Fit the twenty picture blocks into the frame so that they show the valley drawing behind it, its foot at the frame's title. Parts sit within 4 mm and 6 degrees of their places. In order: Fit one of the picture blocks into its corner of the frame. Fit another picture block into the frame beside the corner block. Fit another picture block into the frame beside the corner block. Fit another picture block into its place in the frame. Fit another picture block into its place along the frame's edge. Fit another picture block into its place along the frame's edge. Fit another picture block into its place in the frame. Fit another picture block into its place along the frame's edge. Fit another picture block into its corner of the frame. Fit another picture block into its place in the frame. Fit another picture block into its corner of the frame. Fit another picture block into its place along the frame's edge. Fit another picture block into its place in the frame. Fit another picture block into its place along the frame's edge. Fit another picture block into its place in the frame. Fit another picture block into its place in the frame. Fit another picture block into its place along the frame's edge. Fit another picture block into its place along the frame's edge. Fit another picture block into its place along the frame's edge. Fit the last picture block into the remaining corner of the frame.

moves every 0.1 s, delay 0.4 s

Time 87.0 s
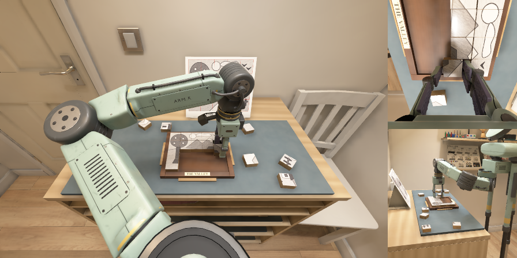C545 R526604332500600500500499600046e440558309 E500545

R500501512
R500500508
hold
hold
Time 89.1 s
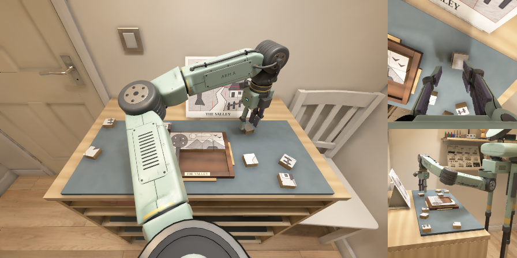C545 R555598358501600500593500538046e471557329 E500545

R500506500
R500513500
R499517500
R499515500500500500485
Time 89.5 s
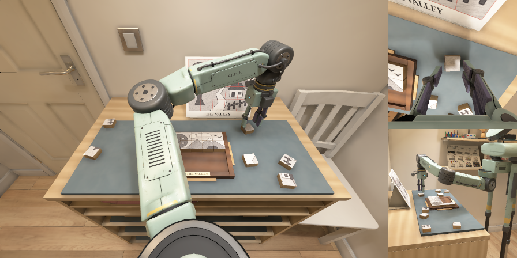C545 R557599360499600500596500528046e475557330 E500545

R500510500
hold
hold
hold
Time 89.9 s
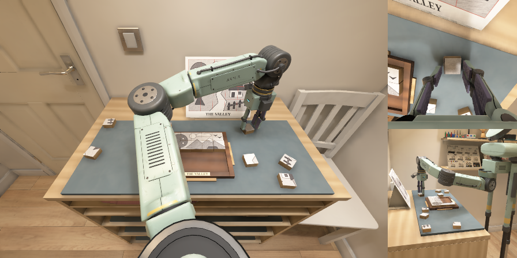C545 R557603360500600500596500529046e474559330 E500545

hold
R500498500
R500487500
R499476499e500487497
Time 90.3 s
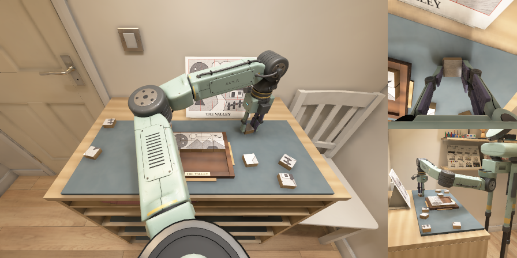C545 R557606360500600500596500529039e474561330 E500545

R493473495500501500500e496485495
R485478491500502500490e487486492
R471486483499504500500e470482483
R458494476499506500500e456485476
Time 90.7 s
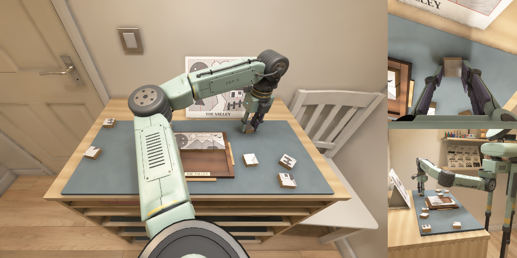C545 R557604360500600500596500529039e474560330 E500545

R450498470500507500500e450496473
R448500469499507500500e449506471
R447501469499507500500e450503465
R448501469499507501500e452494458
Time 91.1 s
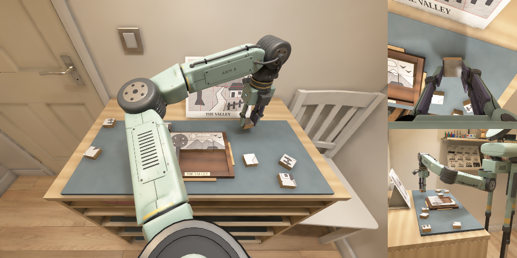C545 R551595356500600500597500526039e468554326 E500545

R449501468499507501500e456498456
R448503468499507501500e456506453
R449504470499507500500e460502447
R453504472499507500500e466501447
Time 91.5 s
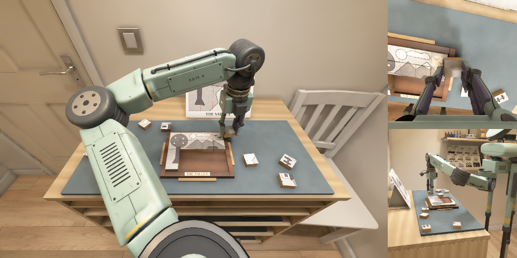C545 R530595344501600501599499516039e446553313 E500545

R464503479499505500500e476504459
R477502486499503501500e486500472
R489501494499502501500e494496485
hold
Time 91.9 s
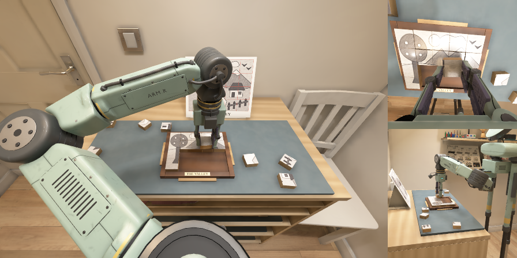C545 R512595332500600501600500507039e429553293 E500545

hold
hold
R500500500
R500501500
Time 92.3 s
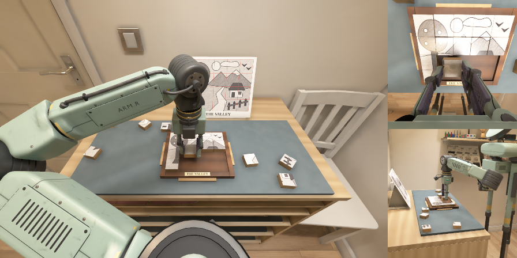C545 R498597324500600500600500501039e422553280 E500545

R500507500
R500512500
R500515501
R500515501
R500511501
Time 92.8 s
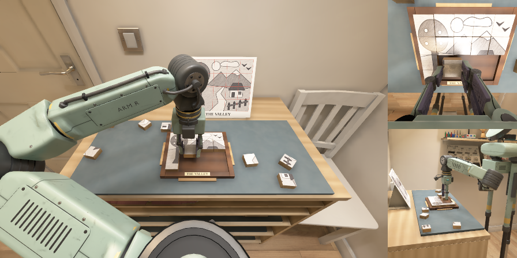C545 R498597324500600500600500500039e422553280 E500545

R500506502500500500510
R500502502500500500507
hold
hold
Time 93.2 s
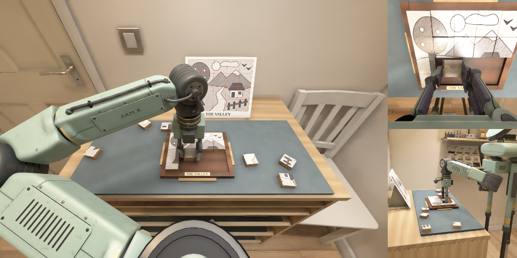C545 R498602325500600500600500500039e421557281 E500545

R500499500501500501500
R501496500501500508500e511479509
R502493500500500514500e519466517
R498494500500500512500e514476512
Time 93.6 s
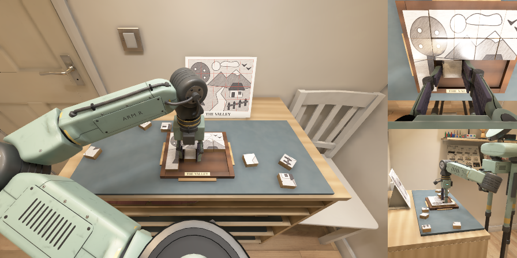C545 R498604325500600500600500500046e421557281 E500545

R492498500e502494500
R487500500e494504491
R488500500e494504490
R492500500
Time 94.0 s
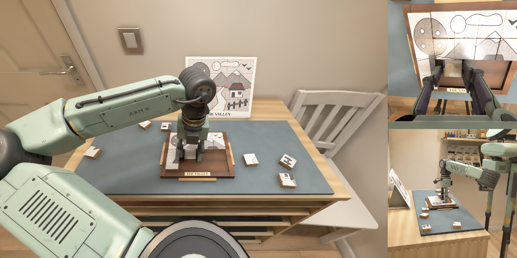C545 R499602325490599500599510500046e425550284 E500545

hold
hold
hold
R503495500
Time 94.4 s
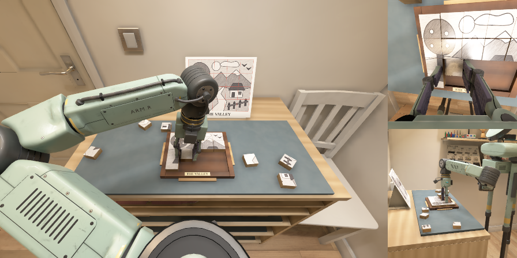C545 R495602325485599500599515500046e424550283 E500545

R504489501500499500500
R496488501500496500500
R483491501500491499500
R464494502500484498500e486503468
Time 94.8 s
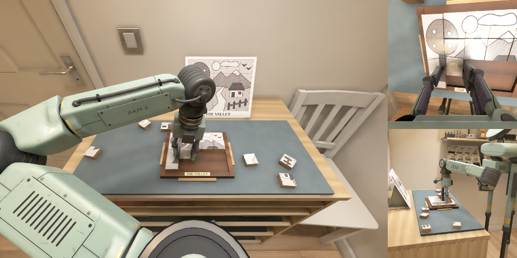C545 R494602325485599500599515500046e424550282 E500545

R450497503500477497500e482506457
R440499504500473497500e483508453
R437500504501472497500e490495448
R438501504502472498500e495491452
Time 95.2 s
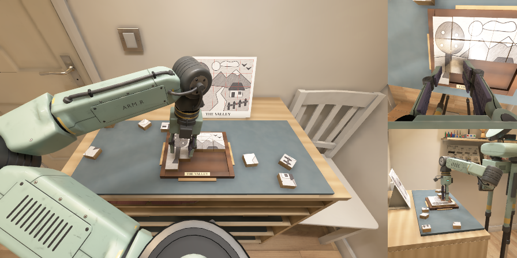C545 R491598326486599500599514506046e423549280 E500545

R437500503502472499500e497496461
R437500504502472498500e497503470
R436501505502471498500e497506474
R438502504502471499500e498505481
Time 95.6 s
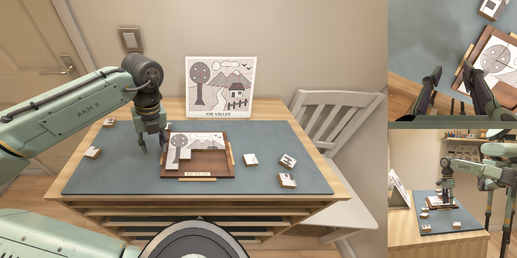C545 R465597327492600496589509546046e417550260 E500545

R438503504503472500500e499504485
R439504505503473500500e499504489
R443504505503475500500e499505494
R457503504502480500500e500501498
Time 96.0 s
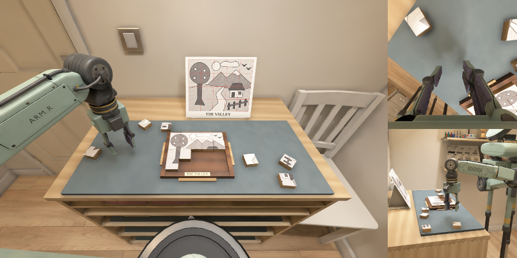C545 R439597329498600496563504578046e416550246 E500545

R472502502501487500500
R488500502501494501500
hold
R500500501
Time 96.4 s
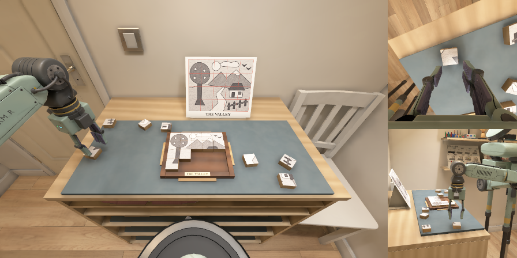C545 R414599330500600499529501596046e415552242 E500545

hold
R500501500500500500500
R501507500
R501513500
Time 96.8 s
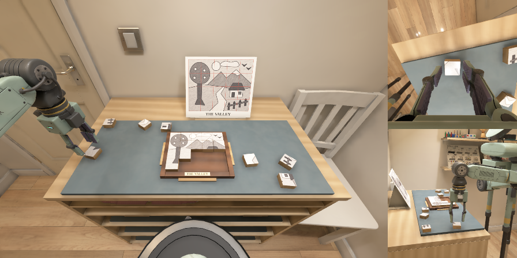C545 R409599331500600500521500598046e415553242 E500545

R501517500
R501516500500500500485
R501510500
hold
hold
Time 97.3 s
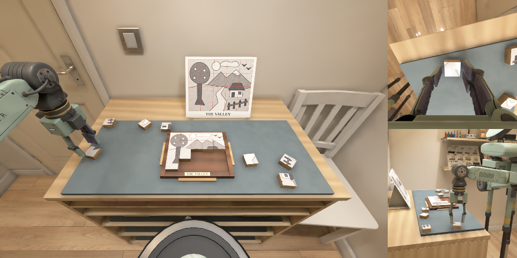C545 R410602331500600500521500598046e415554241 E500545

hold
hold
R500498500
R499487500e502492500
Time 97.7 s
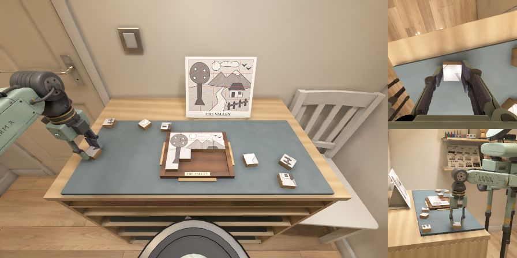C545 R410606331500600500521500598040e414556241 E500545

R501476500500499500500e504485501
R509473498500495500500
R520478497500489500500
R537486493500479500500e506483493
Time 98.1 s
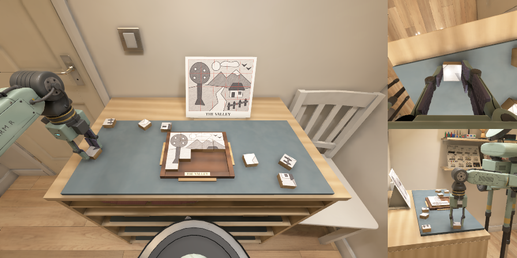C545 R410606331500600500521500598039e414556241 E500545

R552494490500470500500e508480490
R562498489500464499500e506485492
R565500488500462499500e503492498
R567501488500462499500e502494503
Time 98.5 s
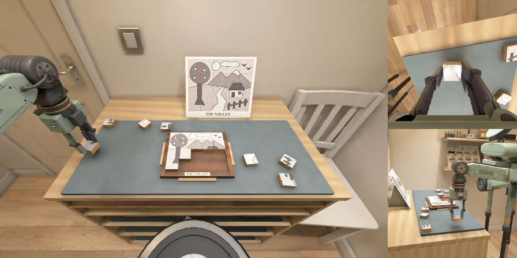C545 R413596330500600500514500599039e416551241 E500545

R567501488500462499500e500498510
R566500488500462498500e499501516
R566501488500461498500e499500522
R566502488500461499500e501498529
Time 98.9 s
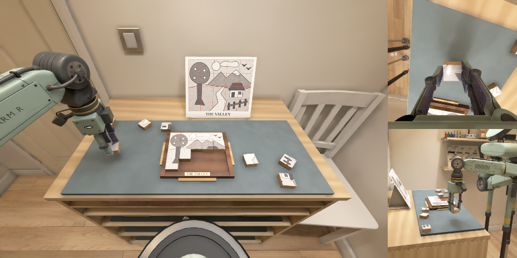C545 R433594326499600501473499596039e418544238 E500545

R566503488499462499500e500503539
R565504488500463498500e502504545
R560503489500465498500e504507550
R546502492500474499500e505506543
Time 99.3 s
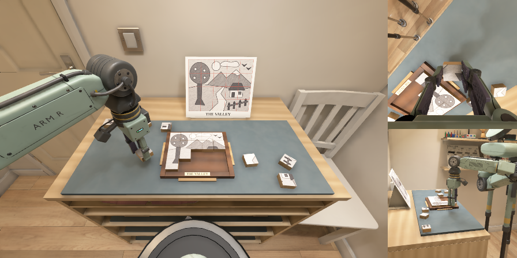C545 R464595321499600501422499563039e418543243 E500545

R529502495500483499500e506501527
R515501498500491499500e504497512
hold
R501500500
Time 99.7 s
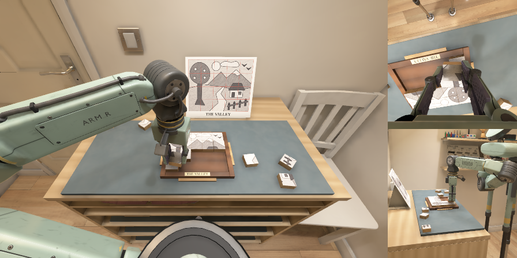C545 R490596316499600500401499515039e420543261 E500545

hold
R500501500
R500506501
R500510501
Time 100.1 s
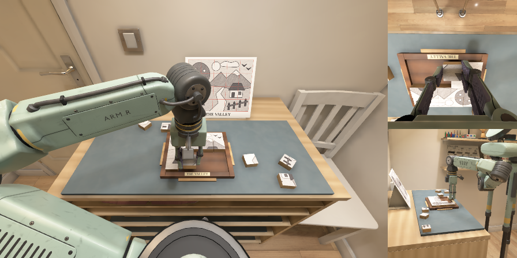C545 R498597314499600500400499499039e421543268 E500545

R500510502
R500508502
R500507502
R500508501
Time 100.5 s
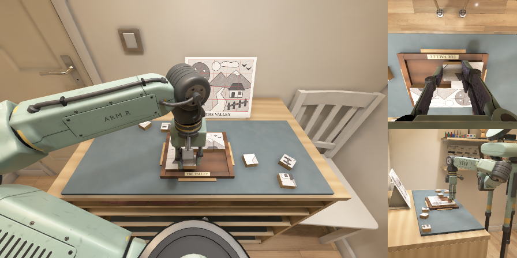C545 R498598315500600500400500499039e421543268 E500545

R500507500
R500506500500500500510
R500503500500500500507
hold
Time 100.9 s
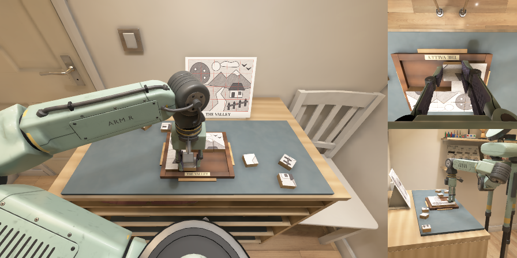C545 R498602315500600500400500500039e421545269 E500545

hold
R500499500500500501500
R501496500500500508500e509494518
R501493500500500514500e517486529
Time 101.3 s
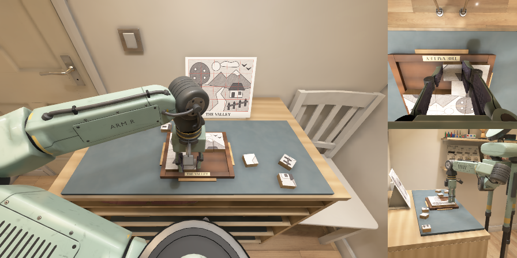C545 R498604315500600500400500500046e420546270 E500545

R498495501500500511500e513488519
R492498500500500505500
R488500500
R488500500
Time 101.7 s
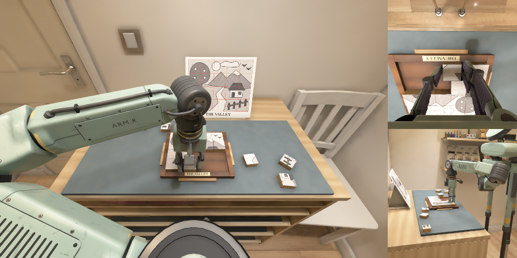C544 R498603315495600500400495500046e422545272 E500545

R493500501
R497500500
hold
hold
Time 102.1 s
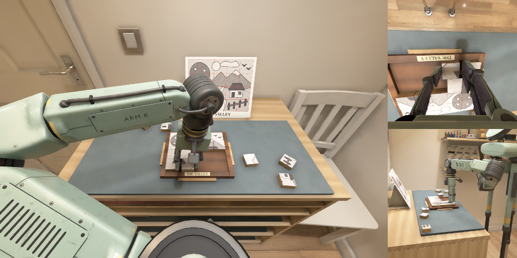C545 R496602315485599500401485500046e424542275 E500545

R503495500
R504489501
R499488507500502500500
R490491514500505499500
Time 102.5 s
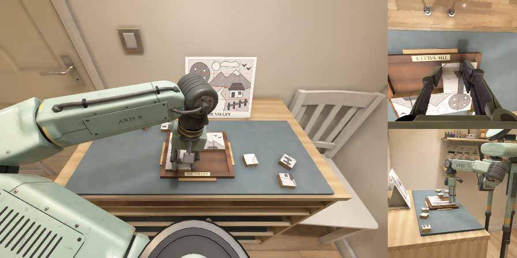C545 R494602315485599500401485500046e423543273 E500545

R478495526500509498500
R468497537499512497500e490522496
R464500543499514497500e491523499
R461500547500516497500e495512497
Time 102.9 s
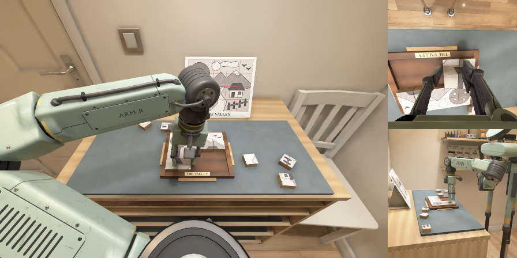C545 R494599316485599500401485501046e423542274 E500545

R461501546500516497500e498502497
R459500548500516497500e500504504
R459501548500516497500e500512511
R461503547499516497500e502514517
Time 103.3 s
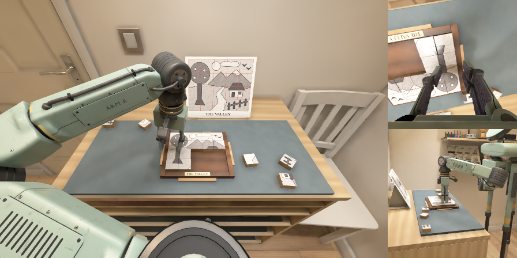C545 R483597330490599501402490517046e420550273 E500545

R462504545499515497500e505512521
R465504542500514498500e506509520
R472503533500511499500
R483502521500507500500
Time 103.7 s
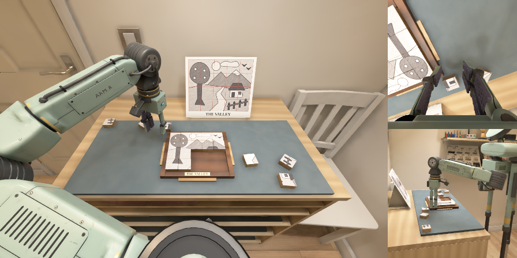C545 R464597352496600501409496541046e420554275 E500545

R492501510
hold
R501500501501501500500
R501500500
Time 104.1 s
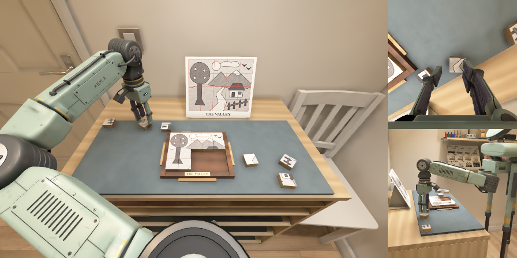C545 R451599367500600499418501557046e422558284 E500545

hold
R500501500
R500506500
R500513500
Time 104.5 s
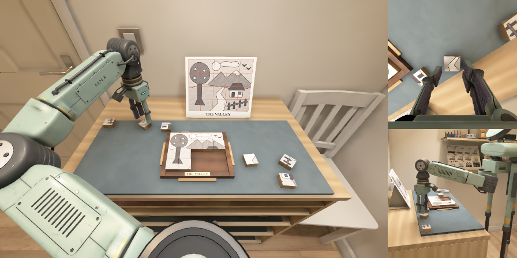C545 R450599369500600500419500559046e423559285 E500545

R500516500
R500516500500499500485
R500509500
R500503500500500500500
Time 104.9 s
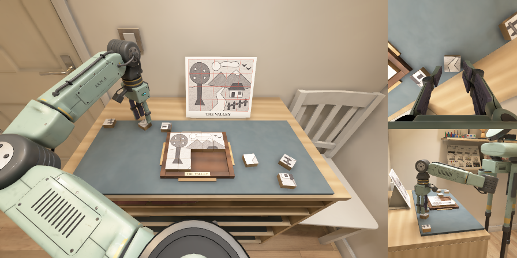C545 R450601369500600500419500559046e422559285 E500545

R500500500
hold
hold
hold
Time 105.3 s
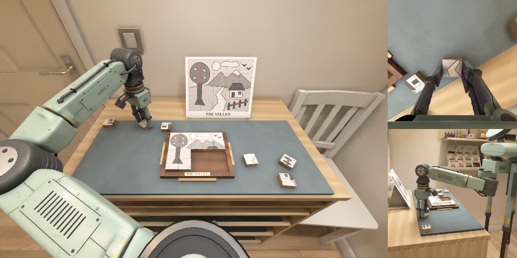C545 R450606369500600500419500558040e421563285 E500545

hold
R500498500
R500487500e502490500
R501476499500501500490e504482500
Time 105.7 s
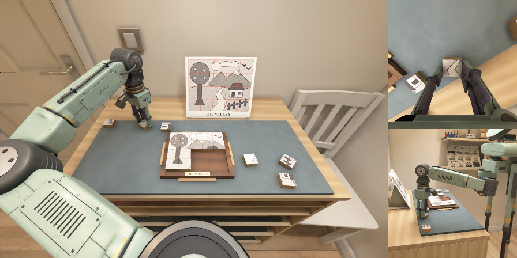C545 R450606369500600500419500558039e421563285 E500545

R506473495500507500500e504478497
R513478490500516500500e503479494
R524486482500530500500e500487492
R534494474500542500500e497498492
R541499469500550500500e496498490
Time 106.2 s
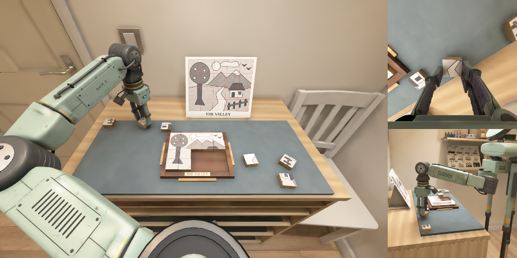C545 R450601369500600500419500559039e422559285 E500545

R543500468499553500500e498494492
R542500468499553500500e499499497
R542500467499553499500e499507502
R544501466499554499500e501498501
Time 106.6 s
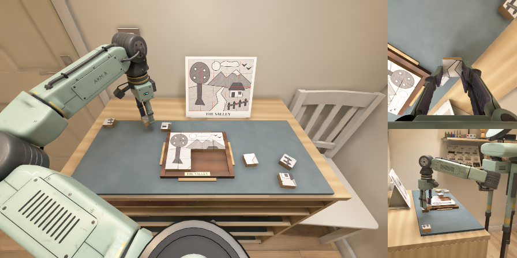C545 R459594362500600501447499585039e422553282 E500545

R544501467499554500500e503496505
R544502467499554500500e504504512
R543503468499553499500e505503513
R541504469499551499500e507497513
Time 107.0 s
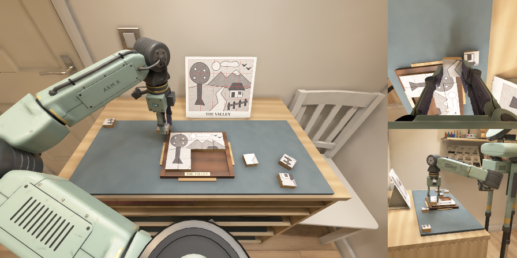C545 R477595348499600501521499598039e421553279 E500545

R539503470499548500500e509499518
R530503478500537499500e508506518
R520502486499525499500
R509501493499512499500
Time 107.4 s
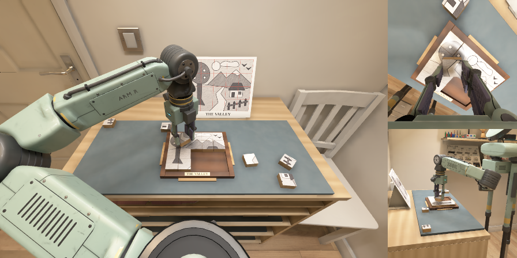C545 R495595335500600500583500555039e423553283 E500545

hold
hold
hold
R500506501
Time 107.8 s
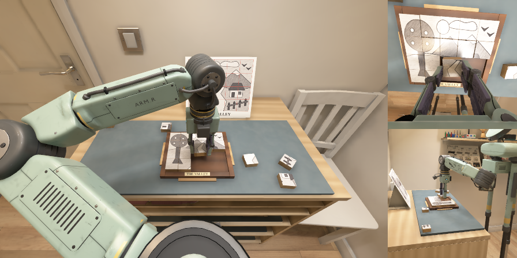C545 R507597326500600501600500507039e426553290 E500545

R500512500
R500516500
R500515501
R500510502
